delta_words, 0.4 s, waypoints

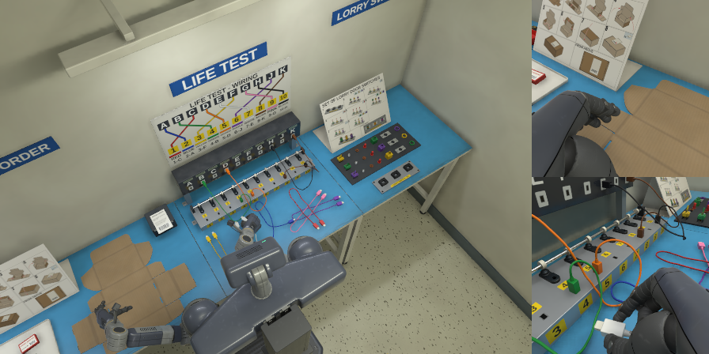R -181 1770 897, -39 78 49, 68 -11 72, 4, tips 16 33 124, 16 61 125, 7 44 64, -10 42 57, -22 42 52. L -696 1675 464, 10 77 63, 99 0 -15, 96, tips 15 12 123, 21 -106 124, 4 -106 125, -13 -107 122, -28 -104 102. Base. Camera 1855, -4 84 54, 100 5 0

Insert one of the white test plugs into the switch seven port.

R right 37 up 51 away 34 tipaway 8 ccw 17 tipright 19 close 4t501512496i502489496m500501499r500501499l501499500 L right 0 B500500500
